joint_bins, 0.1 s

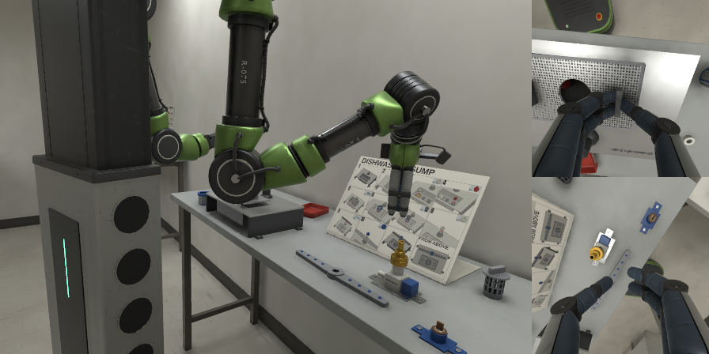R joints 52 -11 133 37 -102 127, 319 -421 222, 0 0 -100, -96 -26 0, 20, tips 0 -19 146, 12 18 147, -12 18 147. L joints -3 7 96 -36 -92 -109, 528 254 117, -1 -5 -100, 30 95 -5, 2, tips 0 7 144, 12 -12 146, -12 -12 146. Torso joints 777. Base. Camera -403 -624 413, 77 60 -19, 62 -78 4

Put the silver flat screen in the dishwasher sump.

128 128 128 128 128 128 41 128 128 128 128 128 128 128 128 128 129 127 126 129 135 129 0 128 128 128 128 128 128 128 128 128 128 128 128 128
